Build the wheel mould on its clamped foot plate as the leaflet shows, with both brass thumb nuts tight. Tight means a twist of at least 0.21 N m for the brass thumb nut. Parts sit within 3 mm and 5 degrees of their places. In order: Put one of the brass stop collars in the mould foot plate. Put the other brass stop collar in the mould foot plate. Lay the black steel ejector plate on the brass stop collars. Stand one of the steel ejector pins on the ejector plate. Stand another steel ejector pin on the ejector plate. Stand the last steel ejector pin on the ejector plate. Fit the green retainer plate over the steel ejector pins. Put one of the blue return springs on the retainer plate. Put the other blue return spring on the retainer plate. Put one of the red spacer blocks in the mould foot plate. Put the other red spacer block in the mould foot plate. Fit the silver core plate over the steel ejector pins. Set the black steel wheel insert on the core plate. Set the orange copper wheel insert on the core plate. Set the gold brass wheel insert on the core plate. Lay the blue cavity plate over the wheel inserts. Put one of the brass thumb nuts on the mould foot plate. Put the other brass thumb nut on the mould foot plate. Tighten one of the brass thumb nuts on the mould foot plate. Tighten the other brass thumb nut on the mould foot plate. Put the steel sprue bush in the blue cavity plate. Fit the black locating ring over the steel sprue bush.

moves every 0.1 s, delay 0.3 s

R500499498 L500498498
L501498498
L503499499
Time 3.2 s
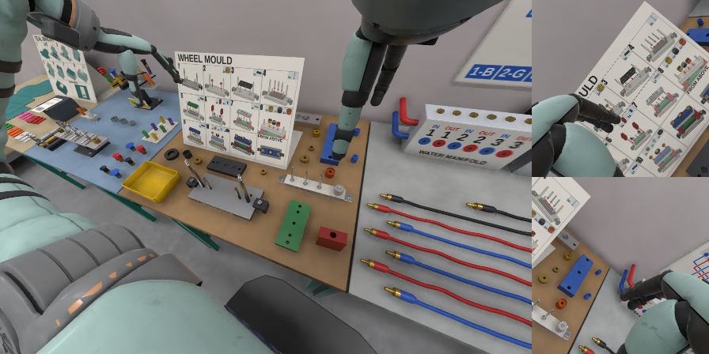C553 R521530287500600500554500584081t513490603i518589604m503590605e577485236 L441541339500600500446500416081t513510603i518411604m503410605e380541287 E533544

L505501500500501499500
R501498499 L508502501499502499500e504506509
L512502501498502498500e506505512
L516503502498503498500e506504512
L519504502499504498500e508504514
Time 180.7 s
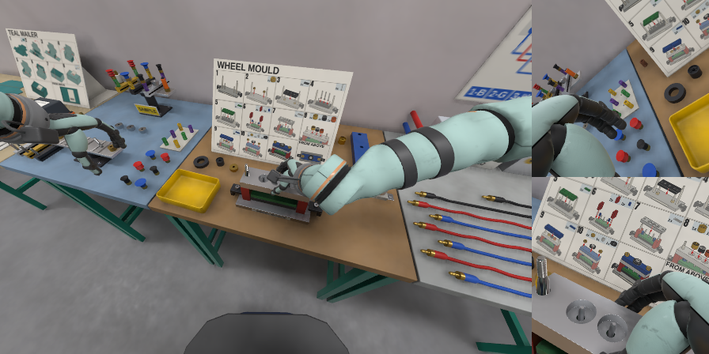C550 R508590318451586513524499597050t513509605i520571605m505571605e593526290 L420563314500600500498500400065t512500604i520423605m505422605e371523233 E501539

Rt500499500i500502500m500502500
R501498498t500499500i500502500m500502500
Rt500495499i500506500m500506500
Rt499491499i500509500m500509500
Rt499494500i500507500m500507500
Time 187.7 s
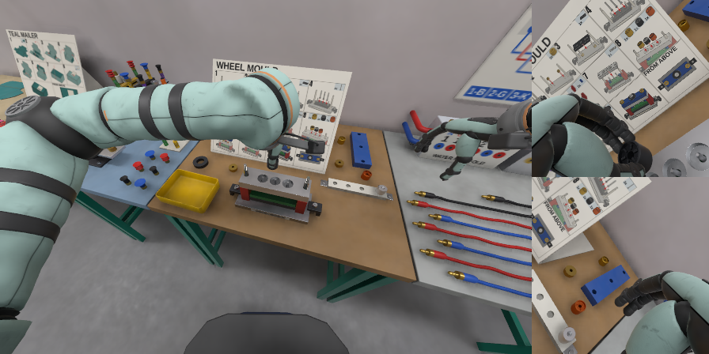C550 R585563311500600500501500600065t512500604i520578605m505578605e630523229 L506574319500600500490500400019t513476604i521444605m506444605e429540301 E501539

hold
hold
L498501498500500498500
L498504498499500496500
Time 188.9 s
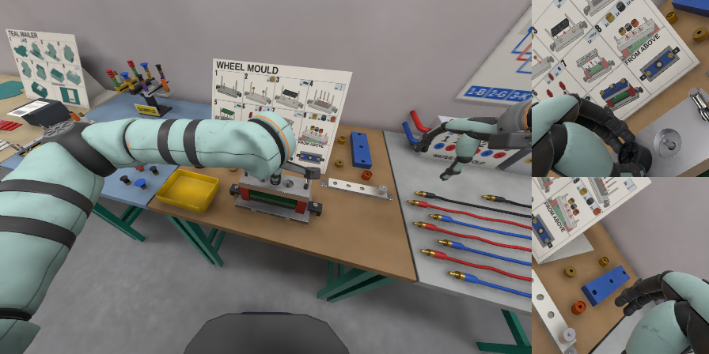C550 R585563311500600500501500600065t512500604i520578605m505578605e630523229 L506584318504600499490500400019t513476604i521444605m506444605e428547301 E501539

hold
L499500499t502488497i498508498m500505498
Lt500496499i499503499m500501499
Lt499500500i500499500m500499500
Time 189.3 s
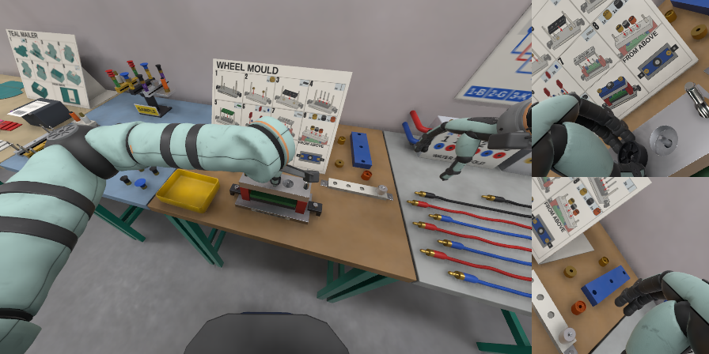C550 R585563311500600500501500600065t512500604i520578605m505578605e631523229 L506585318504600500490500400019t514476605i521444605m505444605e428549301 E501539

Lt500501500i500499500m500498500
Lt500502500i500498500m500498500
Lt500502500i500498500m500497500
Lt500506500i500494500m500494501
Lt500508500i500494500
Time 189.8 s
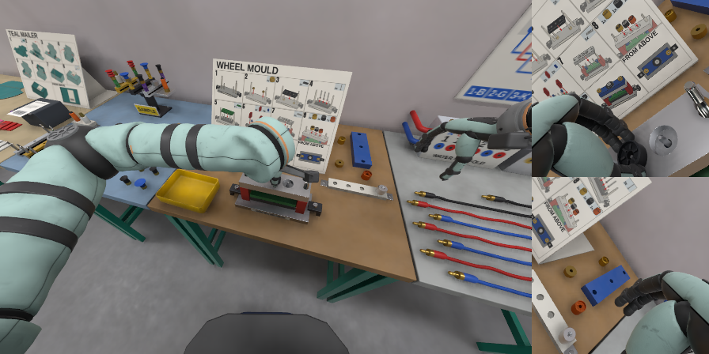C550 R585563311500600500501500600065t512500604i520578605m505578605e630523229 L506586318504600499490500400023t513478605i521443605m506442605e428549301 E501539

Lt500509499m500497500
Lt500504500i499498500m500498500
Lt500501500i499500500m500498500
Lt500499500
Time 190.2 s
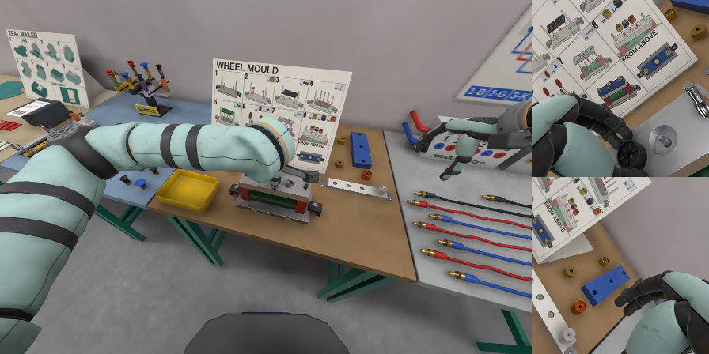C550 R585563311500600500501500600065t512500604i520578605m505578605e630523229 L506586318504600499490500400034t513484605i521437605m506438605e428549301 E501539

R499500501t500505501i500498500m500497500 L499496498
R498508509500498500500t500511501i500492500m500492500 L498484498t500499500
R497518519500495500500t500512500i500489500m500489500 L496471499
R497526528500493500500t500504500i500499500m500499500 L488464499
R497531533501493500500t501517498i500493500m500492499e494497532 L478463498500499500500e482477494
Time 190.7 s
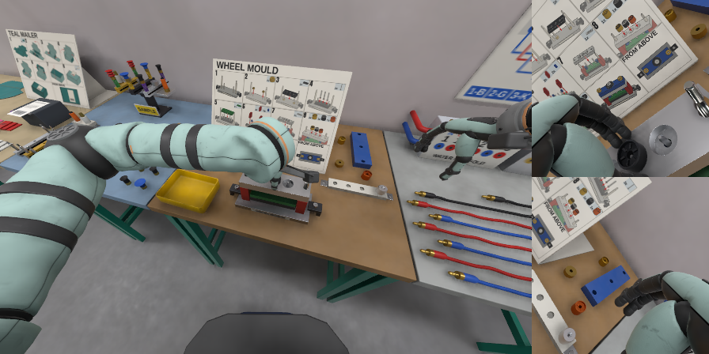C550 R585563312500600500501500600064t512501604i520578605m505577605e630523229 L506585318504600499490500400037t513486604i520436605m506436605e428548301 E501539

R497533533501492500500t500502500i500496500m500497500 L468469497500498501500e473483491
R496532533501492500500t501510499i500493500m500493499 L460476497
R496534532501492500500t500495500i500498499m500499500 L454483496500499501500
R497534530501492500500 L451488496500499501500
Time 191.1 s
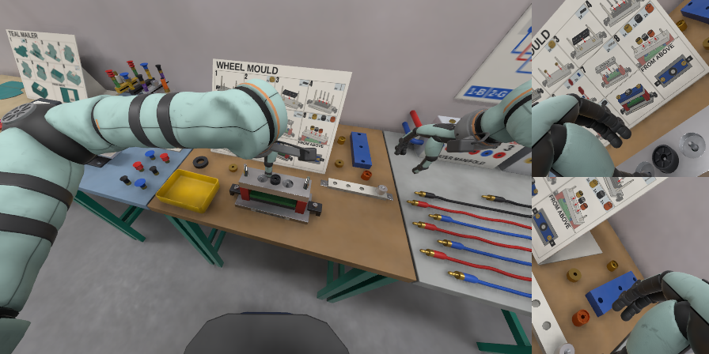C550 R584577325500600499490501600040t513516604i520569606m505568605e628522243 L500570318504600500491500400037t513485605i520436605m506436605e420537298 E501539

R498529522501494500500i500501500 L450493496500498501500e456504476
R499522513501496500500 L449495496e457507472
R499512505 L448497496499499501500e457508467
R499502501 L448499496499498501500e461508464
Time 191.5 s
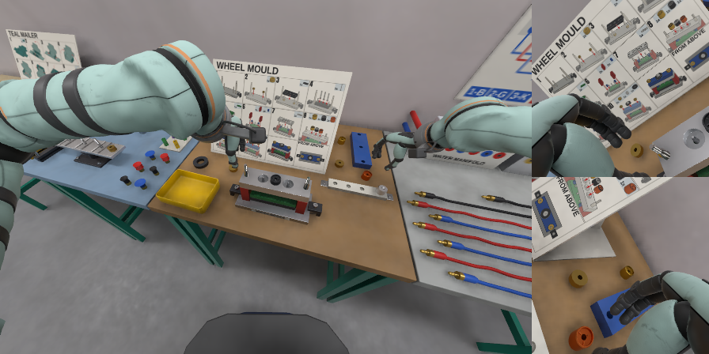C550 R583592339500600499478501598038t513514604i520565605m505565605e624526257 L480563316503600500493501400037t513485605i520436605m506436605e401535288 E501539

R499499499501500500500 L449499495500498502500
L449499496
R500498499 L449499497500499501500
L449499496500498501500
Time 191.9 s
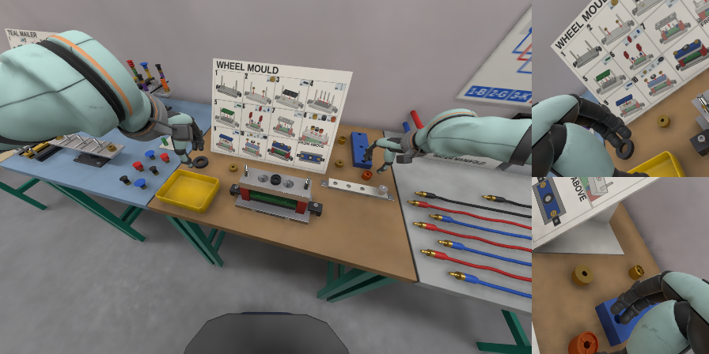C550 R583597342500600499476501597040t513513604i520566605m505565605e624527259 L460563315503600500495500400037t513485605i520436605m506436605e387537276 E501539

L450499496
L452499496499498501500
L460499496
L471498497500499501500
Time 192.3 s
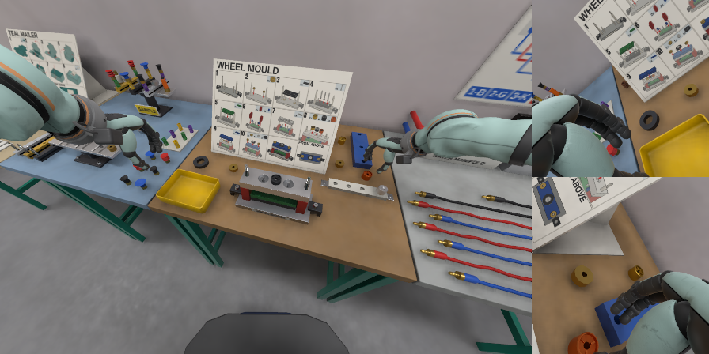C550 R583597342500600500476500597040t513513604i520566605m505565605e624527259 L438563314502600501497501400037t513485605i520436605m506436605e373535254 E501539

L484498499
hold
L499499499
hold
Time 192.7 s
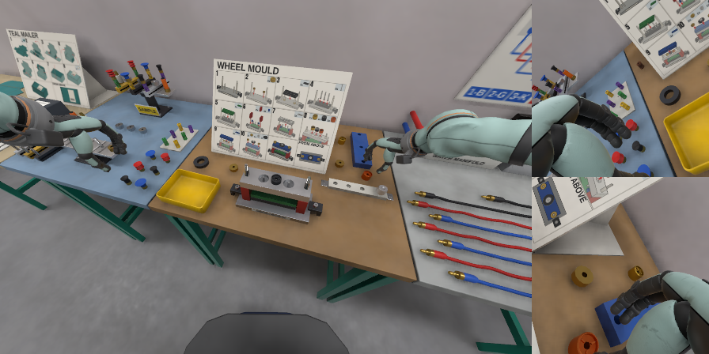C550 R583597342500600500476500597040t513513604i520566605m505565605e624527259 L421563313501600500498500400037t513485605i520436605m506436605e371522233 E501539

hold
hold
hold
R500499499
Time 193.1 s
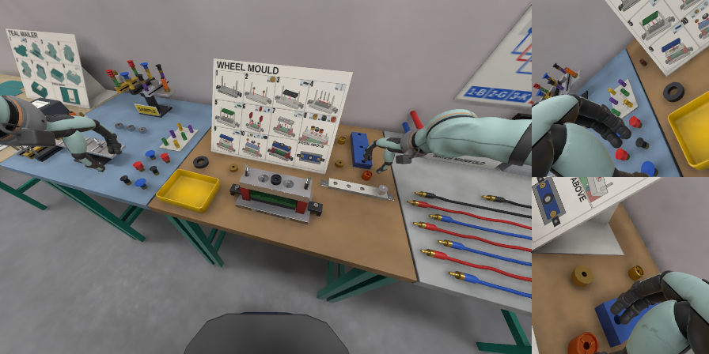C550 R583597342500600500476500597040t513513604i520566605m505565605e624527259 L419563313500600500499500400037t513485605i520436605m506436605e372521231 E501539

L501498498
hold
hold
hold
R501511498
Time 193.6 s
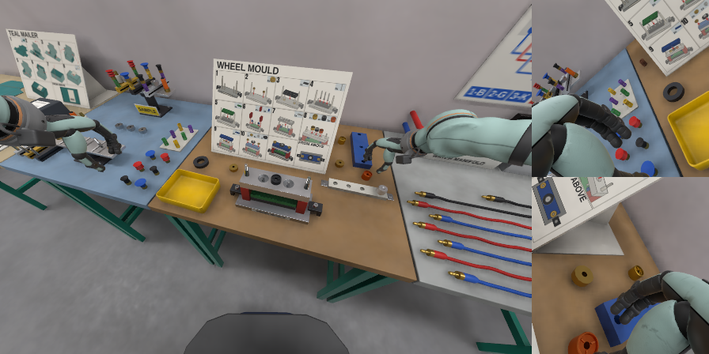C550 R583597342500600500476500597040t513513604i520566605m505565605e624527259 L420563313500600500499500400037t513485605i520436605m506436605e372521232 E501539

R501523498
R501523499501500500500e497505508
R501517499e497504507
R500508499
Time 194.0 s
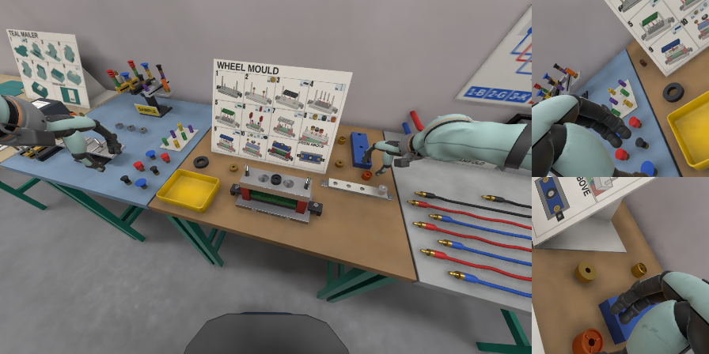C550 R583602342500600499476501597040t513513604i520566605m505565605e624529261 L420563313500600500499500400037t513485605i520436605m506436605e372521232 E501539

R499502499
hold
Rt500503500i500497500m500498500
Rt500505500i500495500m500495500
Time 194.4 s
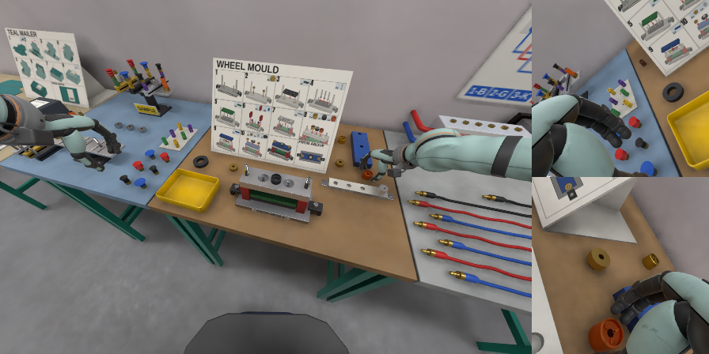C550 R583607341500600500476500597040t513513604i520566605m505565605e623530262 L420562313500600500499500400037t513485605i520436605m506436605e372521231 E501539

Ri500495500
Rt500504500i500495500m500496500
Rt500504500i500495500m500496500
Ri500495500m500496500
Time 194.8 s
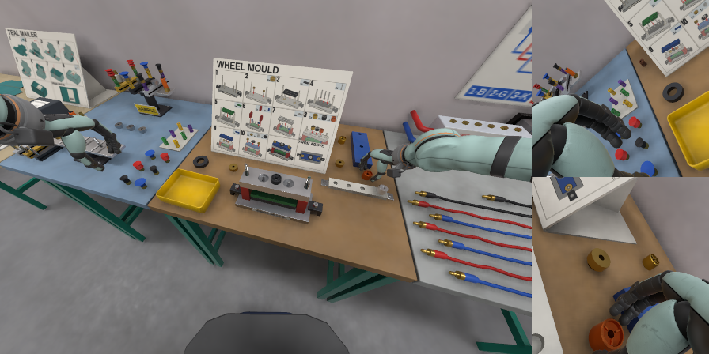C550 R583607341500600500476500597033t513516604i520562605m505562605e623530262 L420562313500600500499500400037t513485605i520436605m506436605e372521231 E501539

Rt500503500i500495500m500496500
Rt500503500i500495500m500496500
Rt500504500i500499500m500496500
Rt500499500m500495500
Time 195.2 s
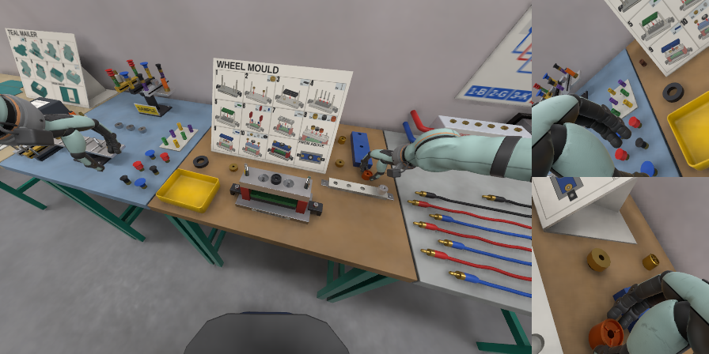C550 R583607341500600500476500597025t513519604i520557605m505558605e623530262 L420562313500600500499500400037t513485605i520436605m506436605e372521231 E501539

Rt500503499i500497499m500499499
Rt500510498i499493498m500497498
R500496498t501513497i499493498m500497498
R498484498t501510498i499495499
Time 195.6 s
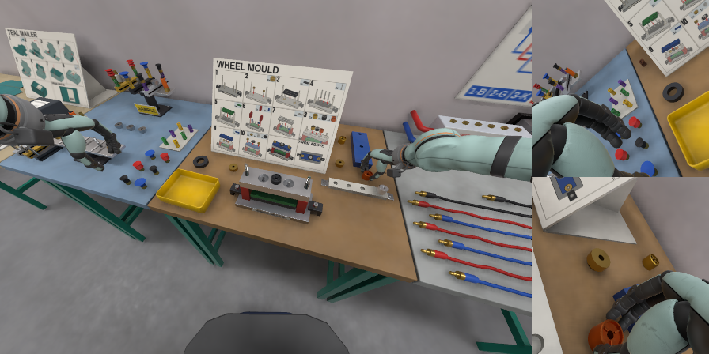C550 R583607341500600500476500597023t513519604i520555606m505554605e623530262 L420562313500600500499500400037t513485605i520436605m506436605e372521231 E501539

R495471497500501500500t501511498i499494499m500496499
R488463494500502499500 L499499498
R480460491500502500500t501512497i499493498m500495498
R472461489500502500500t501514496i499492497m500494497
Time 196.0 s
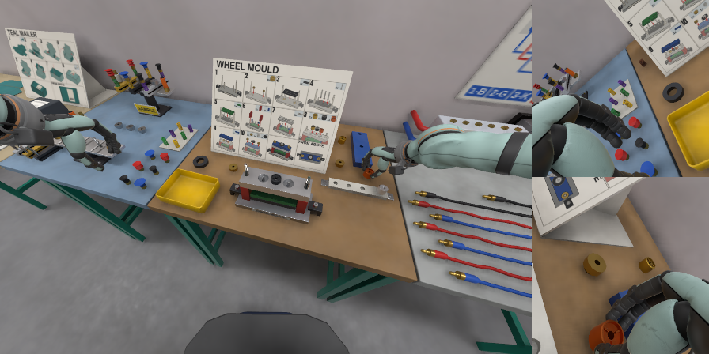C550 R582603341500600500476500597021t513521604i520554605m505555605e623529261 L420562313500600500499500400037t513485605i520436605m506436605e372521231 E501539

R466465487500503500500t502515496i499491497m500493497
R462469485499503500500
R459473484499503500500
R457476484500502500500e484483515
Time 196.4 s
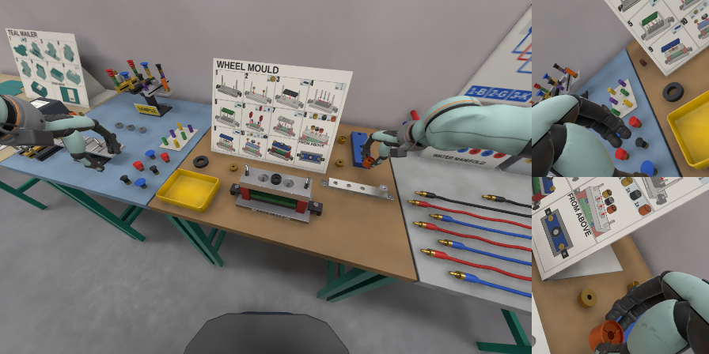C550 R571585337500600501480499598020t513522604i520553605m505555604e622522259 L420562313500600500499500400037t513485605i520436605m506436605e372521231 E501539

R457478483500502500500e480481517
R457479482500503500500e477481518
R456482482e474482519
R455485483500502500500
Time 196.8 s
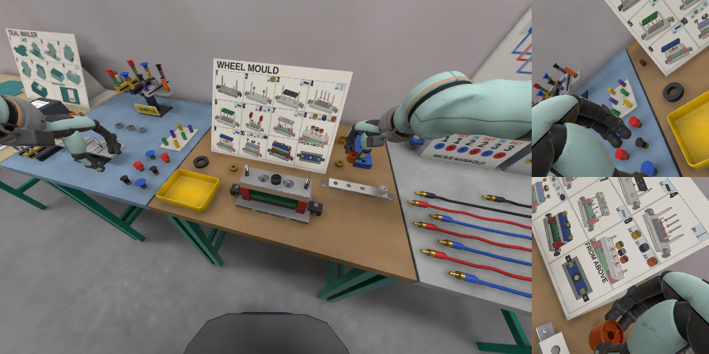C550 R554576331501600501484500599020t513522604i520553605m505555604e618517263 L420563313500600500499500400037t513485605i520436605m506436605e372521231 E501539

R455487483499503500500
R457493482
R460499483500502501500
R467509486500502501500
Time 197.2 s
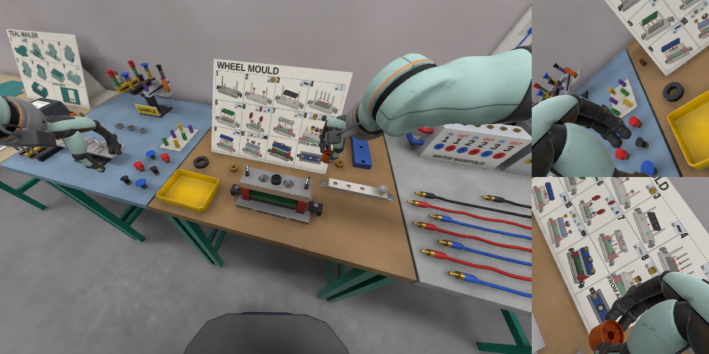C550 R532568323501600500489500599020t513522604i520553605m505555604e603506273 L420563313500600500499500400037t513485605i520436605m506436605e372521232 E501539

R476518490500502500500
R486523494
R495523496500501501500
R499513498
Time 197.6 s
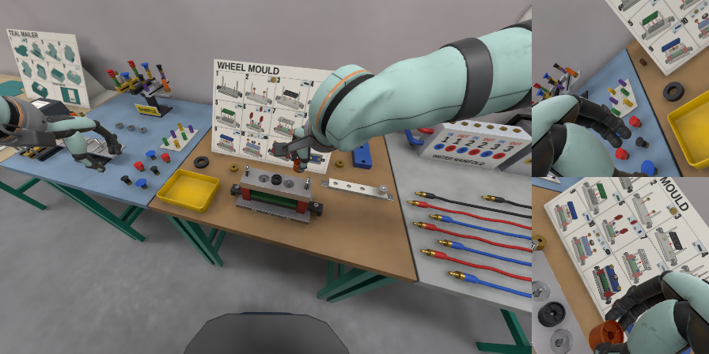C550 R518571317501600500491500600020t513522604i520553605m505555604e592503279 L420563313500600500499500400037t513485605i520436605m506436605e372521232 E501539

R501503498
hold
R501498499
hold
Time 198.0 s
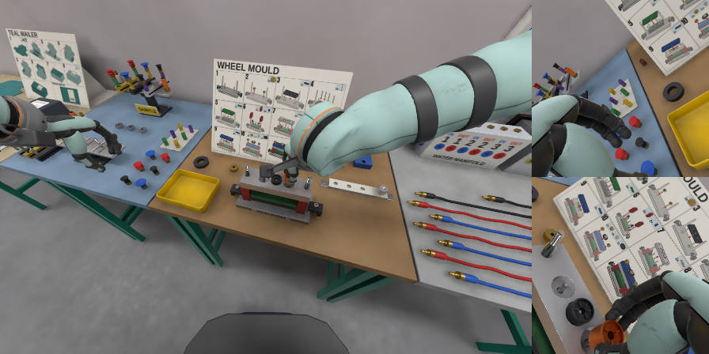C550 R515579316500600500493500600020t513522604i520553605m505555604e585506284 L420563313500600500499500400037t513485605i520436605m506436605e372521231 E501539

R500501501501500501500
R500503501501500502500
R501505500501500502500
R501505499
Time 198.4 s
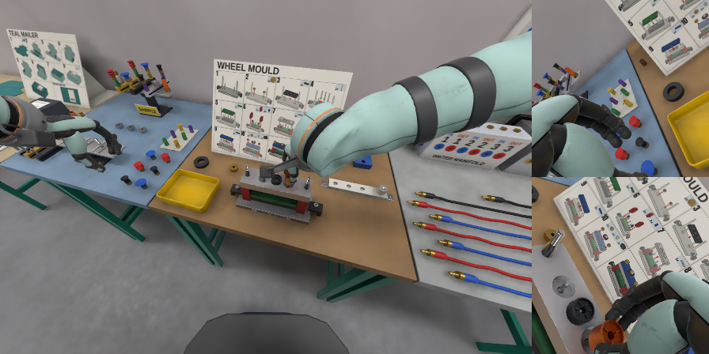C550 R515580317500600501493499600020t513522604i520553605m505555604e586506284 L420563313501600500499500400037t513485605i520436605m506436605e372521232 E501539

R501505499t503516495
R501506499
R501506499
R501505499
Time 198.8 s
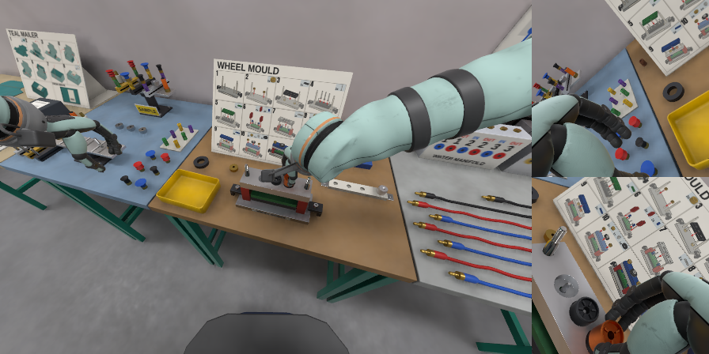C550 R515582317498600501493498600020t513522604i520553605m505555604e586508285 L420563313500600500499500400037t513485605i520436605m506436605e372521231 E501539

R501502499
hold
hold
R501499499t501511497i499494498m500496499
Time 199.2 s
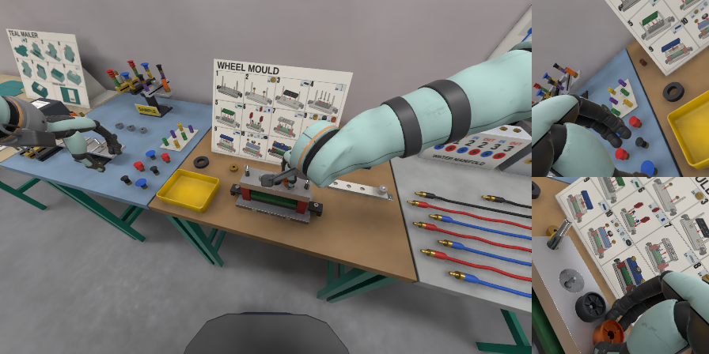C550 R515585317498600501493499600020t514522604i520554605m505554604e585510286 L420563313500600500499500400037t513485605i520436605m506436605e372521231 E501539

Rt500504499i500498499m500498499
Rt500499500i500501500m500501500
Rt500499500i500501500m500501500
Rt500498500i500502500m500502500
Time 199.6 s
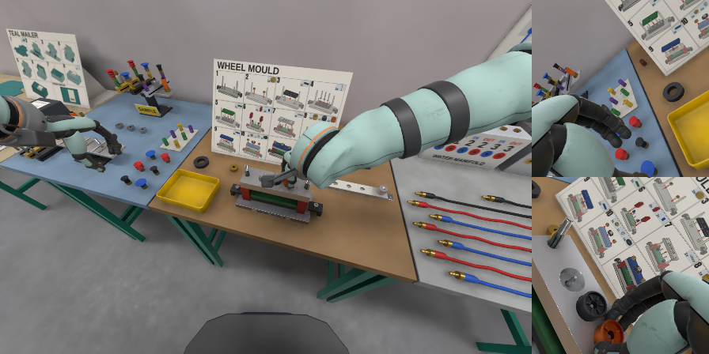C550 R515586317498600501493499600020t514522604i520554605m505555605e585510286 L420563313501600500499500400037t513485605i520436605m506436605e372521231 E501539

Rt500498500i500502500m500502500
Rt500495500i500507500m500506500
Rt500495500i500508500m500506500
Rt499497500
Ri499503500
R501496499m500501500
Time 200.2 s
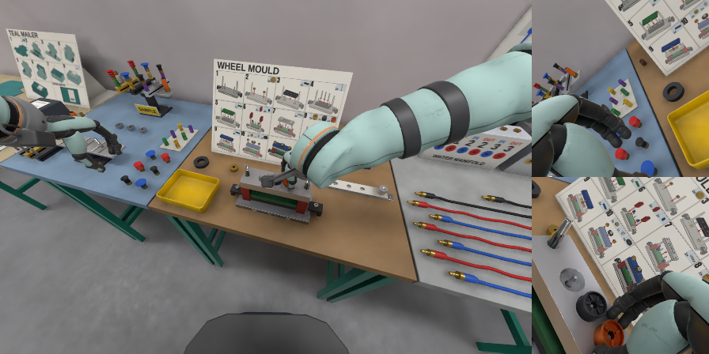C550 R515586317498600501493499600032t514516604i521561605m505561605e585510286 L420563313501600500499500400037t513485605i520436605m506436605e372521231 E501539

R502483499
R506469500t500498500i500502500m500503500
R518465505
R530468510
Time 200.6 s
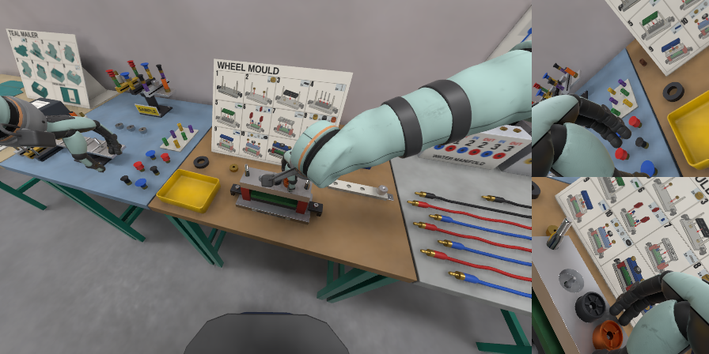C550 R515583317498600501493498600036t513515604i520564605m505563605e586508285 L420563313501600500499500400037t513485605i520436605m506436605e372521231 E501539

R540477515
R547488518500499500500
R548501521499498500500
R547512523500498499500e527518485
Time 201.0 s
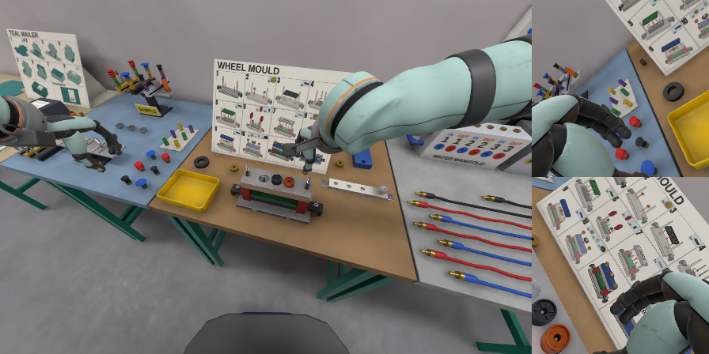C550 R527570322498600501493498600040t513513604i520566605m506566605e599506276 L420563313501600500499500400037t513485605i520436605m506436605e372521232 E501539

R543521524500497499500
R540526523500497499500
R538528525500497499500
R535529527501497500500
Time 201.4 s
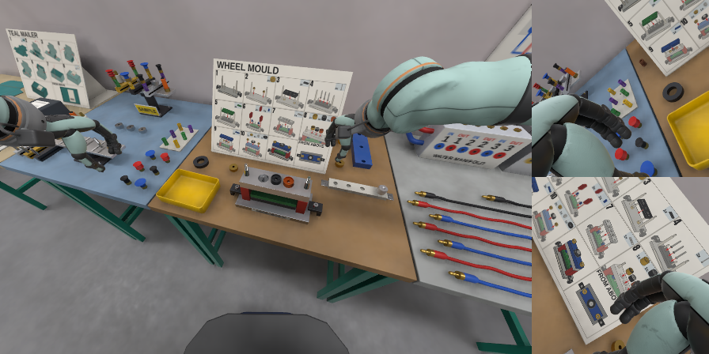C550 R547574332498600500489500599040t513513604i520566605m505566605e612514268 L420563313501600500499500400037t513485605i520436605m506436605e372520231 E501539

R533526532501497500500
R530521538500497499500
R524514543500497499500
R519506548501497500500
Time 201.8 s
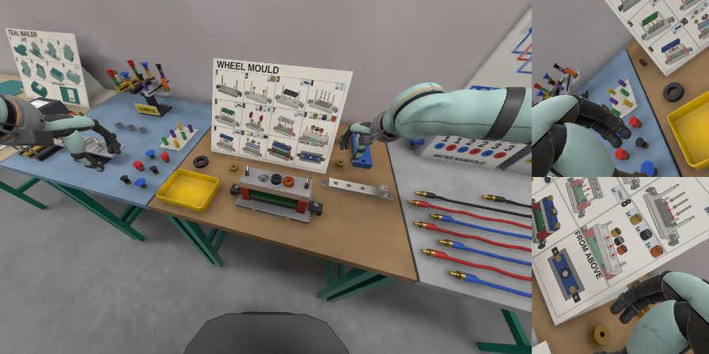C550 R561586343499600500484500599040t513513604i520566605m505566605e616521268 L420562313500600500499500400037t513485605i520436605m506436605e372520231 E501539

R514499551502497500500e477515529
R509496553501497500500e470517531
R507497551501497499500
R505503546
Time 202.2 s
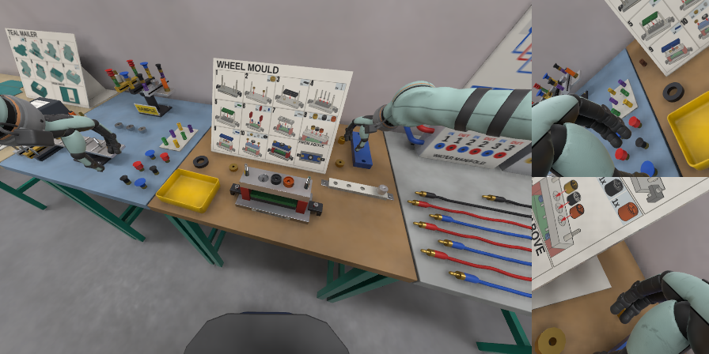C550 R572592366499600499479501598040t513513604i520566605m505566605e610529279 L420563313500600500499500400037t513485605i520436605m506436605e372520231 E501539

R503511531502499500500
R501515515
R499509505
hold
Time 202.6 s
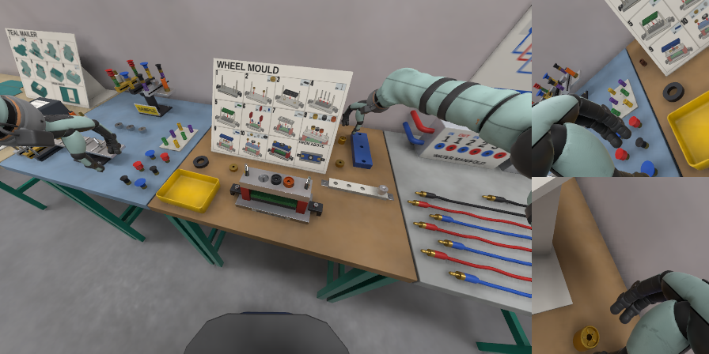C550 R575593384500600499476501597040t513513604i520566605m505566605e598537289 L420563313500600500499500400037t513485605i520436605m506436605e372520231 E501539

hold
hold
hold
hold
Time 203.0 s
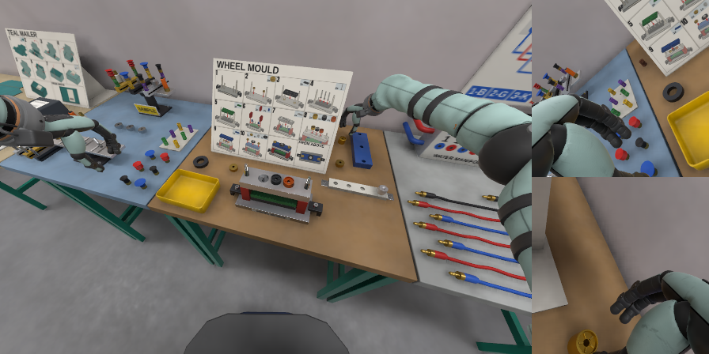C550 R576597387500600500475500597040t513513604i520566605m505566605e593543292 L420562313500600500499500400037t513485605i520436605m506436605e372520231 E501539

hold
R499498498
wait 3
R501511498
R501523498
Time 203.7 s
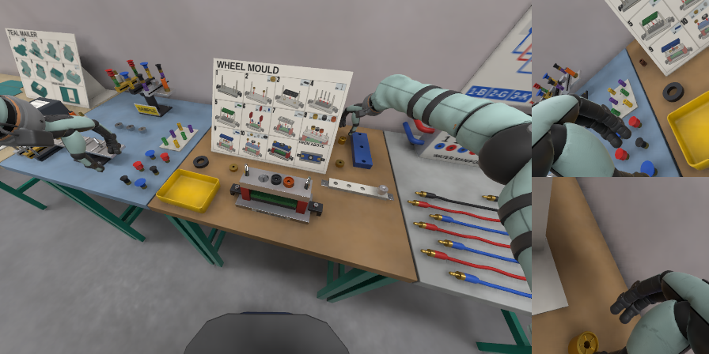C550 R575597387500600500475500597040t513513604i520566605m505566605e593543292 L420563313500600500499500400037t513485605i520436605m506436605e372520231 E501539

R501523498
R500517498
R500508498
hold
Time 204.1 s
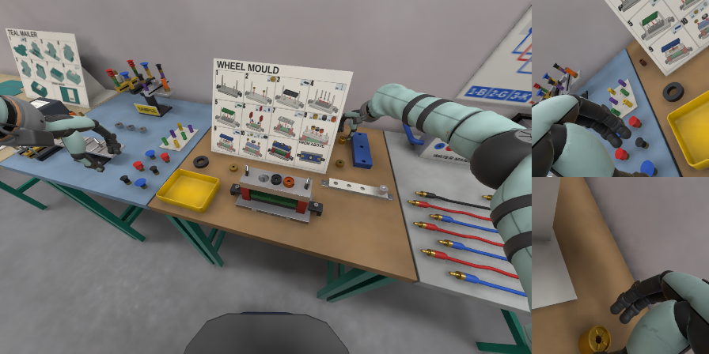C550 R575605387500600500475500597040t513513604i520566605m505566605e593547293 L420563313500600500499500400037t513485605i520436605m506436605e372520231 E501539

R500498498
Rt500503500i500497500m500498500
Rt500505500i500495500m500496500
Ri500495500
Rt500504500i500495500m500496500
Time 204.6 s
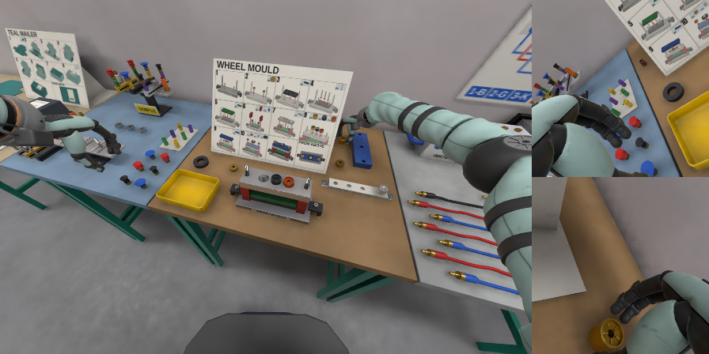C550 R575607386500600500475500597040t513513604i520566605m505566605e593549293 L420563313500600500499500400037t513485605i520436605m506436605e372520231 E501539

Rt500504500i500495500m500496500
Ri500495500m500496500
Rt500503500i500495500m500496500
Rt500503500i500495500m500496500
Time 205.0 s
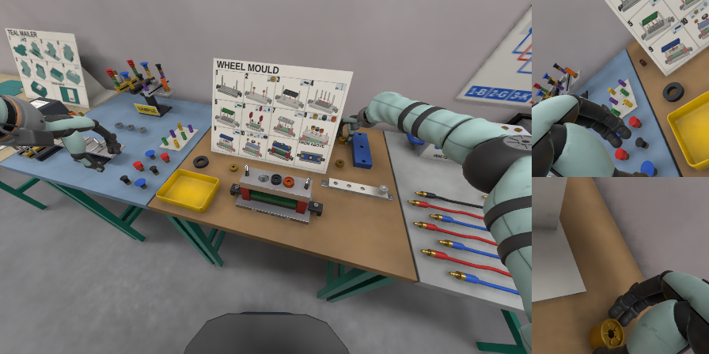C550 R575607386500600500475500597029t513519604i520559605m505561605e592549293 L420563313500600500499500400037t513485605i520436605m506436605e372520231 E501539

Rt500504500i500499500m500496501
Rt500499500m500496500
Rt500502500i500497499m500499500
Rt500508498i499493498m500498498
R500497497t501511498
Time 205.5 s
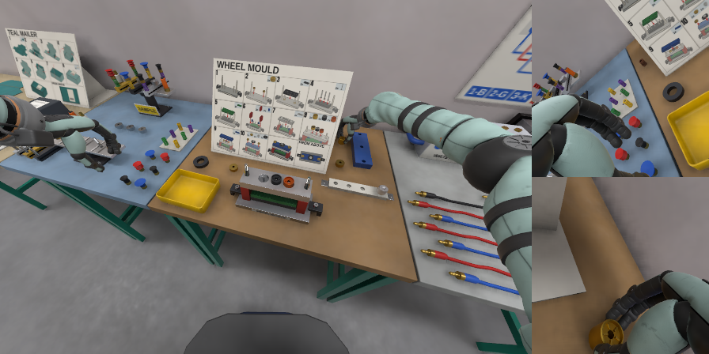C550 R575607387500600500475500597023t513521605i520555606m505556605e592549293 L420563313500600500499500400037t513485605i520436605m506436605e372520231 E501539

R500487493t500509498i499495499m500498499
R499475487t501510498i499495499m500497499e512478493
R498471473t501511498i499494499m500496499
R497472459499500500500t501512497i499492498m500495498
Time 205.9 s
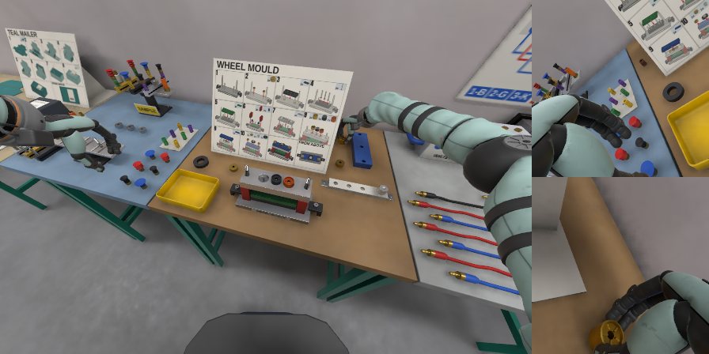C550 R575606386500600500475500597021t513521604i520554605m505556604e594547292 L420563313500600500499500400037t513485605i520436605m506436605e372520231 E501539

R496476452t502514496m500494498
R494481451t502515495i499491497m499493497
R490484452i498491497m499493498
R485484454
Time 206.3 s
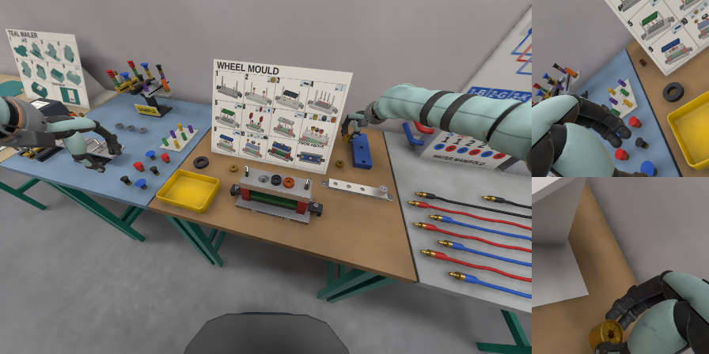C550 R574596373500600501475500597020t513522604i520554606m506556605e607532282 L420563313501600500499500400037t513485605i520436605m506436605e372521231 E501539

R477484458499501500500m500494498
R470484461499502500500
R464485465499503500500e495485498
R460486470499503500500e488483505
